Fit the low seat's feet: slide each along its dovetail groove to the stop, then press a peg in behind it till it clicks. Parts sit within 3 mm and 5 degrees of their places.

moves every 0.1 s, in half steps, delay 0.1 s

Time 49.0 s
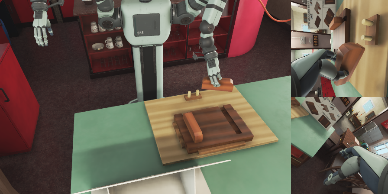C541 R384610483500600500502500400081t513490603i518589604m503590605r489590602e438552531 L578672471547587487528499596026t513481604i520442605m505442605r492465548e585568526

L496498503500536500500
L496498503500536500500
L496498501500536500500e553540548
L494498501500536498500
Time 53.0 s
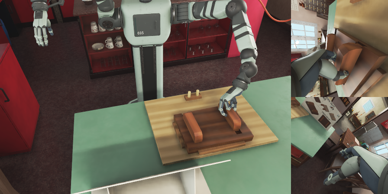C541 R385610483499600500502500400081t513490603i518589604m503590605r489590602e438552531 L582682426511587452598500522027t513481604i520442605m506442605r492464547e597599512

L502496479
L503496483
L502496486
L501496492
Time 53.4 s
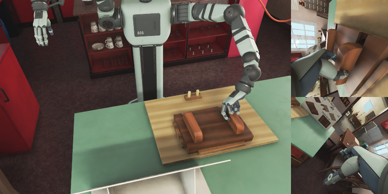C541 R385610484499600500502500400081t513490603i518589604m503590605r489590602e438552531 L583682422511587452598500522026t514481604i521442605m506442605r492464547e595603508

hold
hold
L498498500500500500500
hold
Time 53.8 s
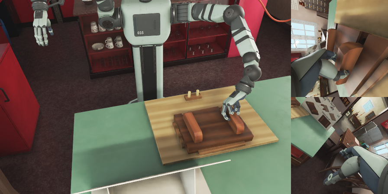C541 R385610484499600500502500400081t513490603i518589604m503590605r489590602e438552531 L583681421511587452598500521026t515481604i521442605m506442605r492464547e594604508

Lt500477493
L500498500
Lt500480494i498510497m499509497
Lt500491498i499505499m500504499
Lt501500500i501500500m501500500
Lt500501500i500499500m500499500
